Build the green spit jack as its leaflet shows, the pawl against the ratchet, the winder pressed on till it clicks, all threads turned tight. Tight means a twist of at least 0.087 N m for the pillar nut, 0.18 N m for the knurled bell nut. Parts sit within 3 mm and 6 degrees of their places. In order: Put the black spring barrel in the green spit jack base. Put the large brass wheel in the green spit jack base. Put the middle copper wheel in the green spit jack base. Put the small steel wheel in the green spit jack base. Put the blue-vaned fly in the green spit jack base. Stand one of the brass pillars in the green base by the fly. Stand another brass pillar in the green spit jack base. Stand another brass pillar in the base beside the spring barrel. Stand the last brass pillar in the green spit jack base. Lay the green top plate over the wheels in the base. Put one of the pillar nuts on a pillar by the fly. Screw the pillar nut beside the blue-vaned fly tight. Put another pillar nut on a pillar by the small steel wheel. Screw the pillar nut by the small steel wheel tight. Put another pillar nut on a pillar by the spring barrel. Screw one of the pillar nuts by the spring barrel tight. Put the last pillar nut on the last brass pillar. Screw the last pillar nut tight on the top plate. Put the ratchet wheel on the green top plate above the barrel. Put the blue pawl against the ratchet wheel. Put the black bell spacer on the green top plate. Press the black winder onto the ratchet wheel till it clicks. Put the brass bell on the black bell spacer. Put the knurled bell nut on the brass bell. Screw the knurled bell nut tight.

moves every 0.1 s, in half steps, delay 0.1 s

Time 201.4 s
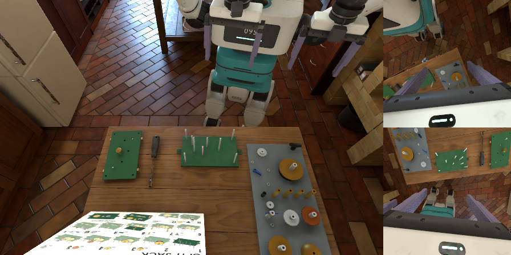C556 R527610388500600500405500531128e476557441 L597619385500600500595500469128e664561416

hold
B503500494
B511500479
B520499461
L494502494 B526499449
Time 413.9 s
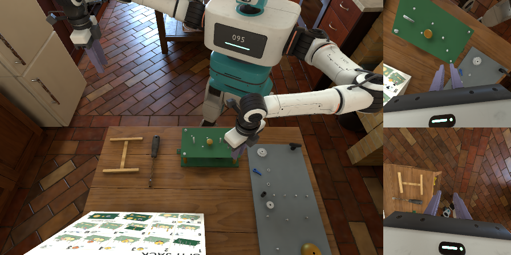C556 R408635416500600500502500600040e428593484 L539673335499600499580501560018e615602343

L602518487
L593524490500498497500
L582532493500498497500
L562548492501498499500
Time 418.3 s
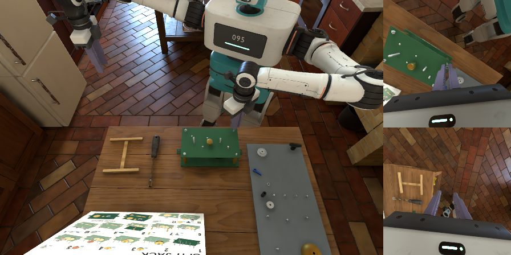C556 R408635416500600500502500600040e428593484 L539675367500600500578500563009e609600343

L500514500
L500504500
hold
hold
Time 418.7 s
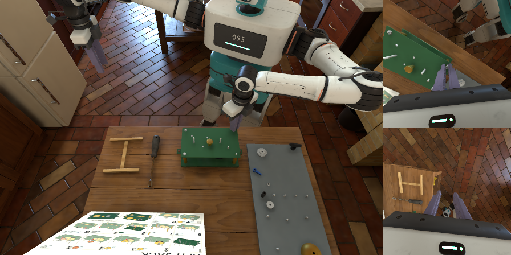C556 R408635416500600500502500600040e428593484 L539677367500600500578500563009e609600343

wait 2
L501502499
L501506499
L501510499
L500510500
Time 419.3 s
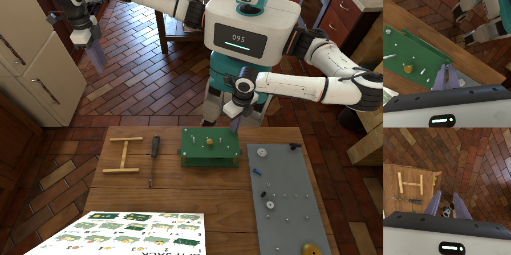C556 R408635416500600500502500600040e428593484 L539678367500600500578500563009e609601343

L500508500
L500508500
L500506500
hold
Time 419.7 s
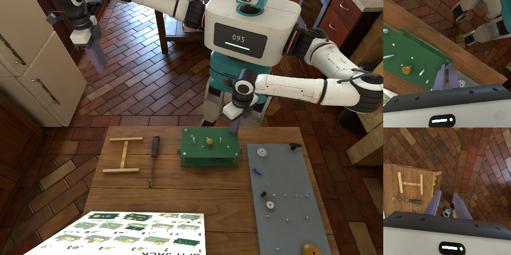C556 R408635416500600500502500600040e428593484 L539679367500600500578500563009e609601343

hold
L500502500500538500500
L500502500500578500500
L500502500500592500500
L500502500500592500500e501506499
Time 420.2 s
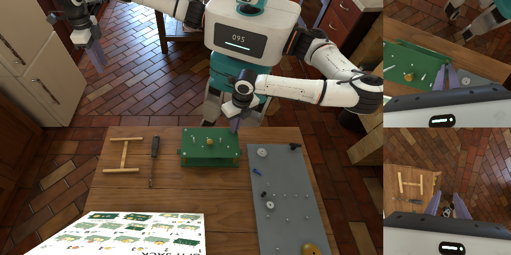C556 R408635416500600500502500600040e428593484 L539679367500600500596500529009e609603342

L500502500500592500500
L500502500500592500500
L500502500500592500500
L500502500500592500500e501504499
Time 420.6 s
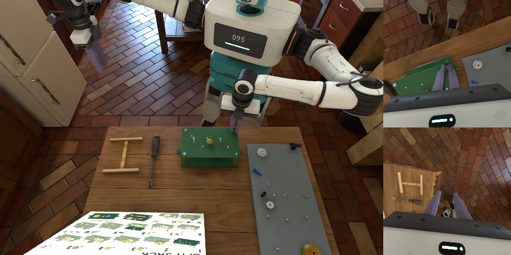C556 R408635416500600500502500600040e428593484 L539680367500600500592500460009e609605342

L500502500500592500500
L501502499500592500500
L501502499500592500500
L501502499500586500510
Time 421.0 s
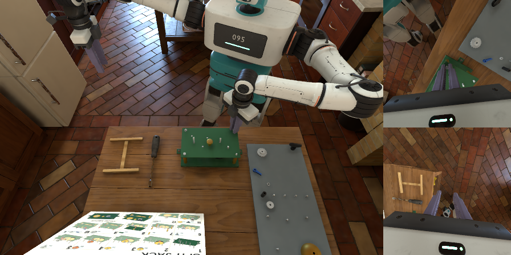C556 R408635416500600500502500600040e428593484 L539680367500600500544500410009e610607342

L501502499500554500509e496500501
hold
L501502499499502499500
hold
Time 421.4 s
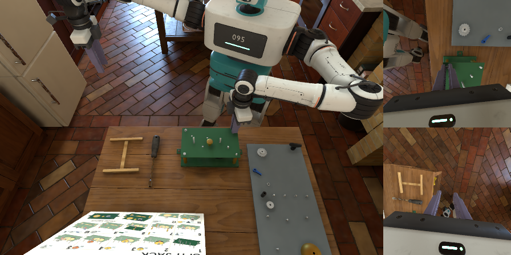C556 R408635416500600500502500600040e428593484 L539680367500600500512500401015e609607342

hold
hold
hold
hold
L500498500500456500500
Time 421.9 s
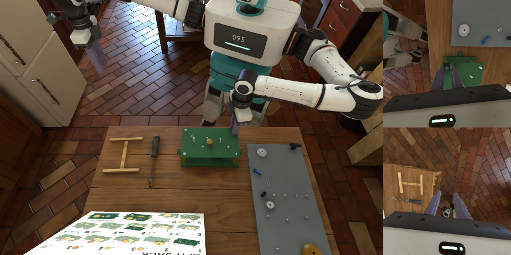C556 R408635416500600500502500600040e428593484 L539680367500600500512500401018e609607342

L500498500500410500500
L500500500500396500500e501490501
L499500501500396500500
L500500500500394500500
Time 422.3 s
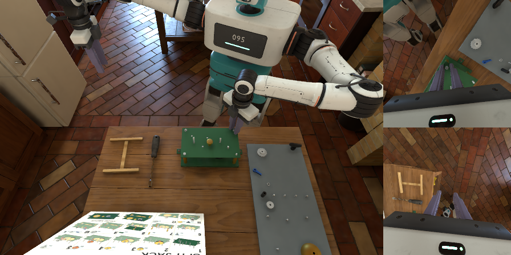C556 R408635416500600500502500600040e428593484 L539680367500600500576500435018e609605342

L500500500500394500500
L500500500500394500500e501488501
L500500500500396500500
L500500500500396500500
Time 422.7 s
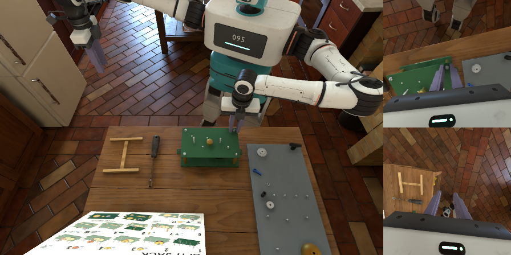C556 R408635416500600500502500600040e428593484 L539680367500600500600500510018e609603342

L500500500500394500500e500488503
L500500500500394500500
L500500500499396501500
L500500500499396501500
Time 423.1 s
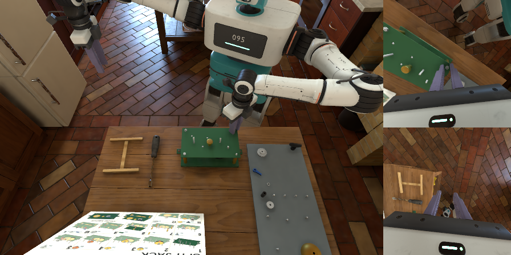C556 R408635416500600500502500600040e428593484 L539680367500600500562500578018e609601343

L500500500500394500500e500486503
L500500500500394500500
L500498500500396500500
L500500500500396500500
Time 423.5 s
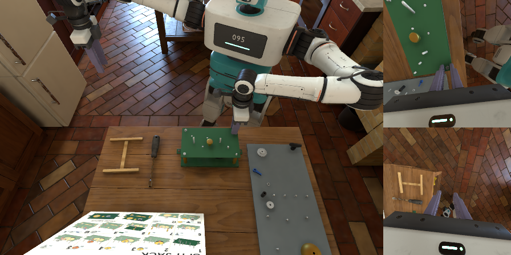C556 R408635416500600500502500600040e428593484 L539680367500600500496500600018e609599343

L500500500500394500500e499484504
L500500500500396500500
L500500500500396500500
L500500500500394500500
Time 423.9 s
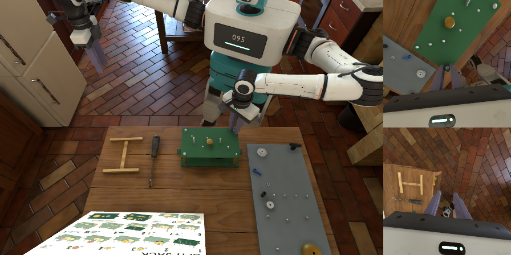C556 R408635416500600500502500600040e428593484 L539680367500600500419500559018e609596344

L500500500500394500500e497482506
L500500500500396500500
L500500500500396500500
L500500500500396500500
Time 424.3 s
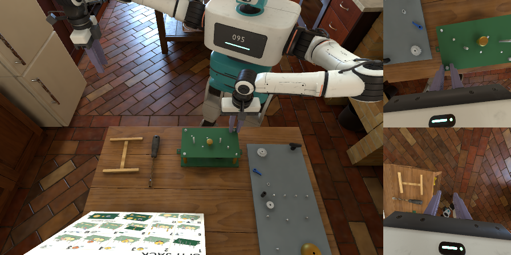C556 R408635416500600500502500600040e428593484 L539680367500600500402500482018e608593345

L500500500500402500482
L500500500499440499500e494486506
L500500500500480500500
hold
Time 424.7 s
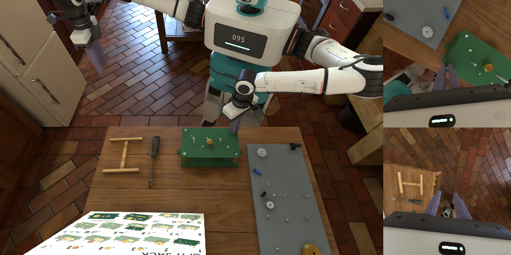C556 R408636416500600500502500600040e428593484 L539680367500600500420500439009e608591346

L499500501500508500500
L499500501500546500500
L499500501500584500500
L499500501500602500500
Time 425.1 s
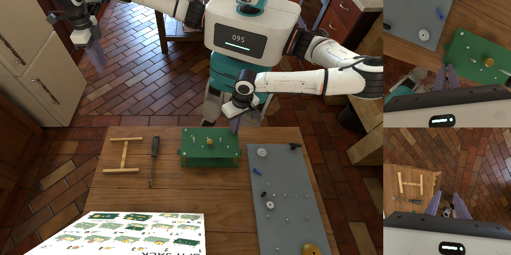C556 R408635416500600500502500600040e428593484 L539680367500600500405500469009e608592345

L500500500500606500500e501510496
L500500500500606500500
L500500500500604500500
L500500500500604500500
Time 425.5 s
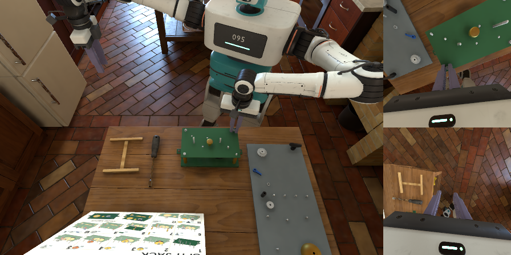C556 R408635416500600500502500600040e428593484 L539680367500600499412500547009e608595344

L501500501500606500500
L501500501500606500500e503510497
L501500501501606499500
L503500500501606499500
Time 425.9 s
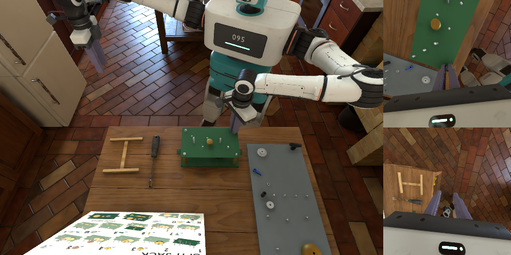C556 R408635416500600500502500600040e428593484 L539680367500600500474500596009e609598343

L501500499500604500500e501508499
L501500499500604500500
L501500499500606500500
L501500499500606500500
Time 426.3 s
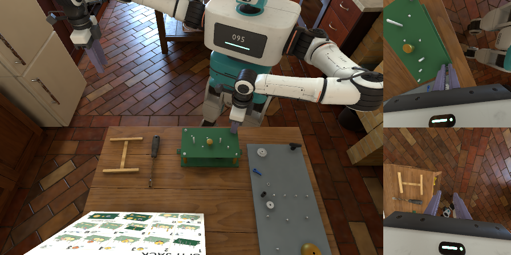C556 R408635416500600500502500600040e428593484 L539680367499600500551500586009e609601343

L501500499499604499500e499506499
L501500499499604499500
L500500497499606499500
L500500497500606500500
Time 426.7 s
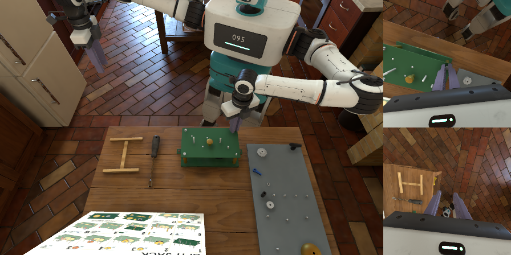C556 R408635416500600500502500600040e428593484 L539680367500600500598500522009e609603342

L500500497500604500500e501506499
L500500497500604500500
L500500497500606500500
L500500497499606501500e500504500
